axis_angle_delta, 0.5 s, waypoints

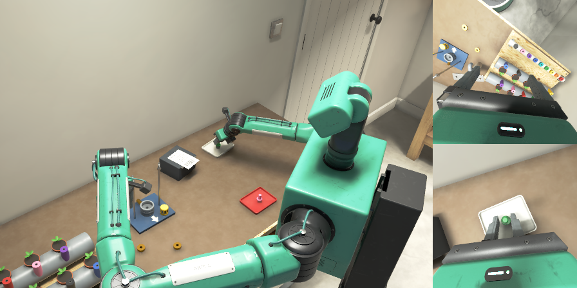R 620 -608 46, 49 -28 -83, -48 -87 0, 26. L 585 240 351, 0 0 -100, 0 100 0, 110. Base. Camera 14 989 1346, 28 -74 -61, -91 -41 7

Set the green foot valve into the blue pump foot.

right position: 0.0 0.0 0.0; rotation: 0.27 -0.96 0.05 0.2; gripper: 0.9
left position: 0.0 0.0 0.0; rotation: -0.66 -0.75 0.10 0.1
base: 0.0 0.0 0.0
